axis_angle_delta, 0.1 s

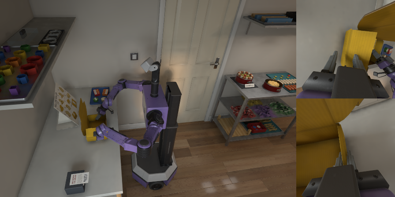R 558 -83 816, 56 4 -83, 8 -100 0, 13. L 517 208 884, 30 -47 -83, 7 -85 51, 50. Base. Camera 286 1229 2019, -12 -79 -60, -99 12 4

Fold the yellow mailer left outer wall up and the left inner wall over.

right position: 0.1 0.1 -0.4; rotation: 0.34 0.72 -0.61 0.3; gripper: 0.0
left position: 0.4 -4.0 -0.6; rotation: 0.56 -0.77 0.30 1.7
base: 0.0 0.0 0.0
